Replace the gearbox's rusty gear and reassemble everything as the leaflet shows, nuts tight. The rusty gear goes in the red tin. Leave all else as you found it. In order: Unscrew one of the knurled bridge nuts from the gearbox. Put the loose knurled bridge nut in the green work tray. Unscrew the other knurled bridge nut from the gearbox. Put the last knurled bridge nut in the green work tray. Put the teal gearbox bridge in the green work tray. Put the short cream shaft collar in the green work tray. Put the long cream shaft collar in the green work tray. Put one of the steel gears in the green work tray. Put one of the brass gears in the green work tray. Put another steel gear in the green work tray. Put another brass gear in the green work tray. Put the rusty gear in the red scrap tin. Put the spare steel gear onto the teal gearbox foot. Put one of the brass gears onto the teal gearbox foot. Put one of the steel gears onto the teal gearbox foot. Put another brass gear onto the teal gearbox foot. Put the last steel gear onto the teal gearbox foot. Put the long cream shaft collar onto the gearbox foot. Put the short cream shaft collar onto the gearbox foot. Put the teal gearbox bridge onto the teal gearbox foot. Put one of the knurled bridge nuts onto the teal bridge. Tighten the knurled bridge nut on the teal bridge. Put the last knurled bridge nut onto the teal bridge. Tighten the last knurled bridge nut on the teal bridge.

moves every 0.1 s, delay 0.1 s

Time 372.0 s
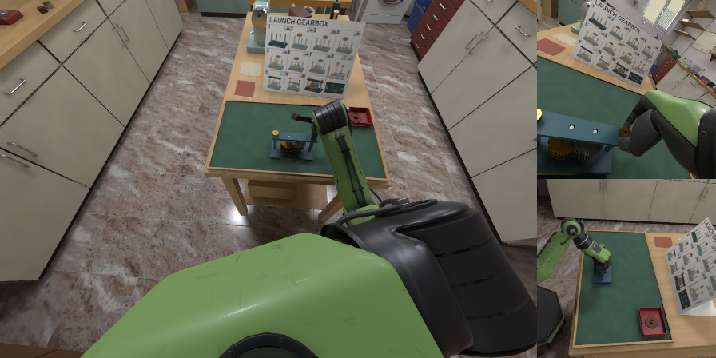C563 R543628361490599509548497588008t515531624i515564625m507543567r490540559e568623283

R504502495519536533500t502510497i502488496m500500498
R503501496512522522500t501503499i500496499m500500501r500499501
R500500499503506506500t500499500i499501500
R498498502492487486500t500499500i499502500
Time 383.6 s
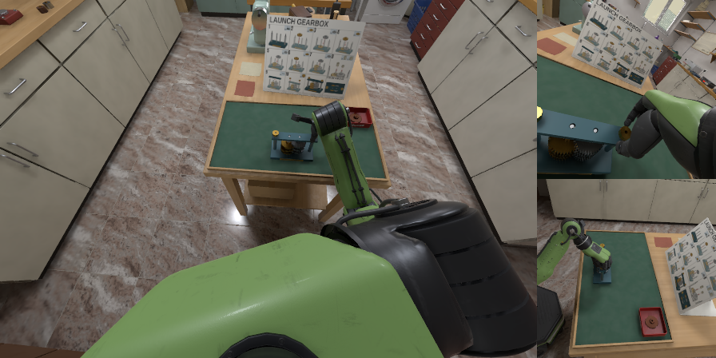C563 R543628361501600504532496595018t515524624i515570626m506543573r490540565e567623284

R495501499495453469500t500504500i500496500
R495502497498453469500i500495500
R495503496500457471500t500504500i500495500
R497502497501473481500t500504500i500496500
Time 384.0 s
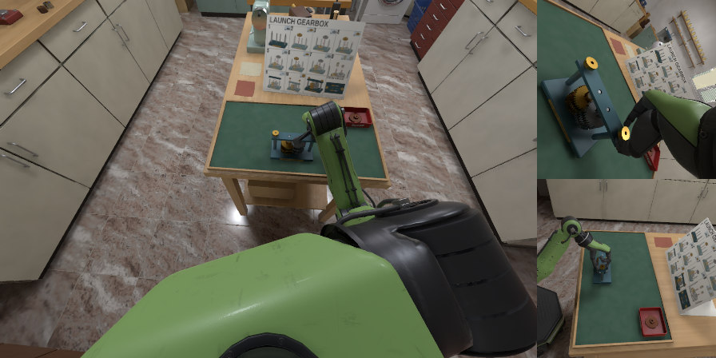C563 R542628361542590512464504593014t515527624i516567626m506543573r490540566e563624282

R499500499501493495500i500495499
R501499501499517512500t501508498i501490497m500500498r500501498
R503498503499535525500m500500497r500500497
R504498503500544530500t501509498i501490498m500500497r500500497
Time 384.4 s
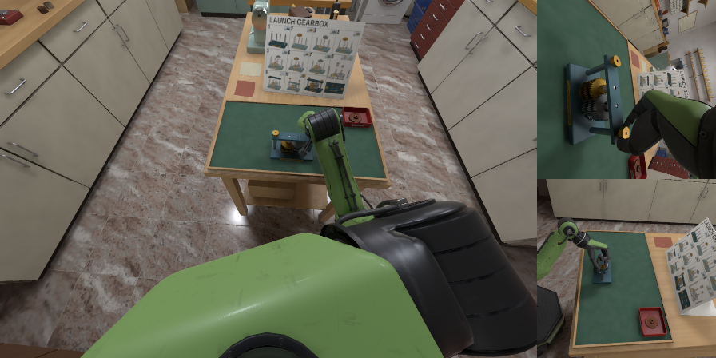C563 R542628361547586519452507587009t515530624i515564625m506543573r490540565e562625281

R505498502503547530500i501491498m500500497r500500497
R506498500506547530500t502507498i501493498m500500497r500500497
R506499499509547530500i501492497m500500497r500500497
R505500497512545531500t503508498i501490497m500500497r500501497
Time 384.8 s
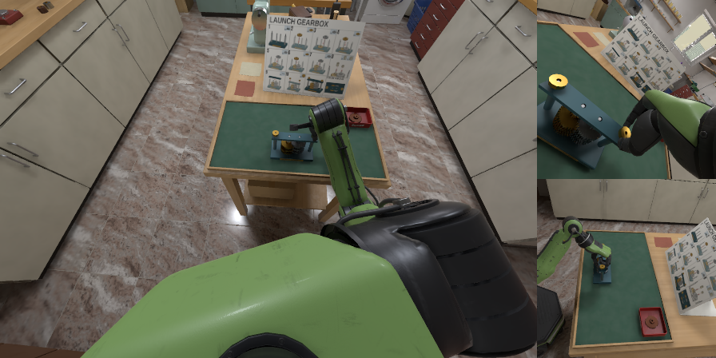C563 R543628361511599502516497599008t514530624i516564626m506543569r490540561e565623285

R505500496514544532500t503507499i501491498m500500497
R504501495518541533500t502508498i501489497m500500497r500501498
R504502495519536533500t502507499i501491498
R503501496513522522500t500503499i500497499m500500501r500500501
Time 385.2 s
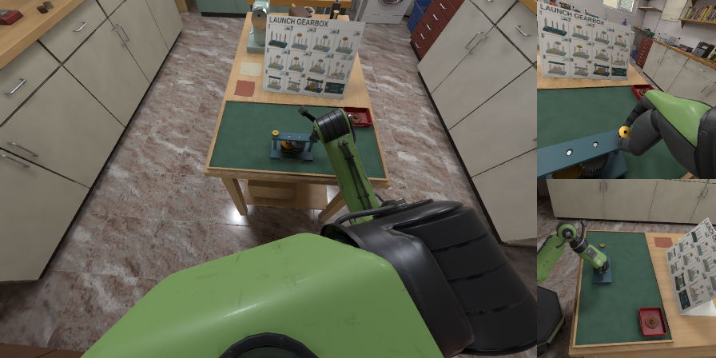C563 R543628361472592526572502569008t515531624i515564625m506543565r490542558e573623277

R501500498503506506500t500500499i500501500
R497499502492487486500t500498500i500503500m500500502
R496498505484472472500t500497500i500504500
R495498506482462467500t500497500i500503500
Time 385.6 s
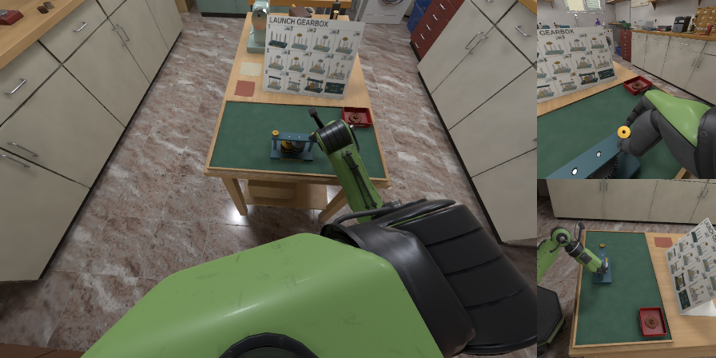C563 R543628361466587536579506561011t514529624i515566626m506543566r490542559e575623274

R495498504483458467500t500497500i500502500m500500502r500499502
R495499502487455468500i500501500r500499504
R495499501490454470500t501498501m500500502r500499505
R494501500493453470500m500500502r500500504
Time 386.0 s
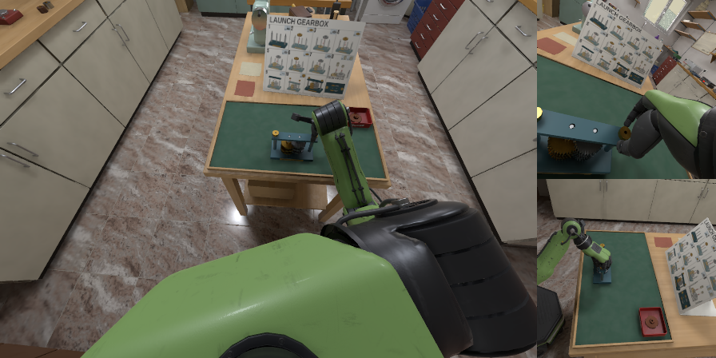C563 R543628361501600504531496595016t514526624i515569626m506543568r490541561e567623284

R494501499495453470500t501504500i500495500m500500506r500500504
R495502497498453469500t500506500
R496502496501457470500i500494500r500500501
R498502497501473481500t500505499i500495499
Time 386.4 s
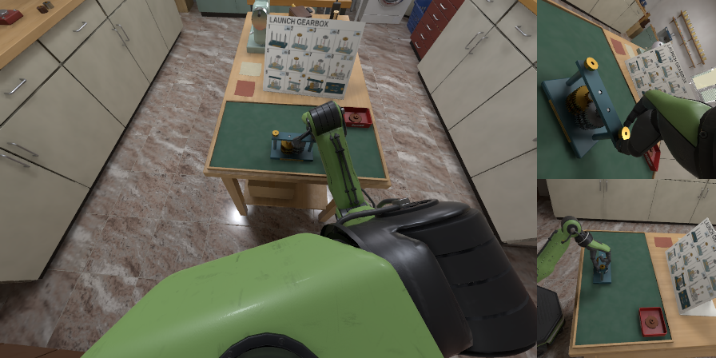C563 R542628361541590512464504593012t515528624i515566626m506543573r490540566e562625282

R499501499500493495500t500511497i501490497m500500498r500500497
R501499502499517512500t501516495i502484494m500500497
R503498503499535525500m500500497r500500497
R504498503501545530500t502517495i503483495m500500497r500500497
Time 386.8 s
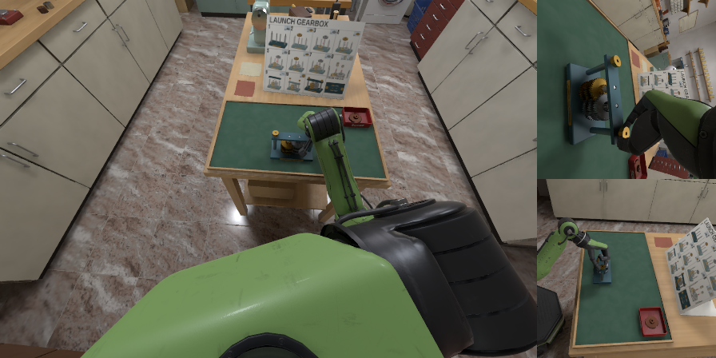C563 R542628361548586519452507587008t515530624i515564625m506543572r490540564e562625281

R505498502503547531500m500500497r500500497
R505498501506547530500m500500497r500500497
R505499499508546530500
R505500497512545531500t505514496i502486495m500500497r500501497
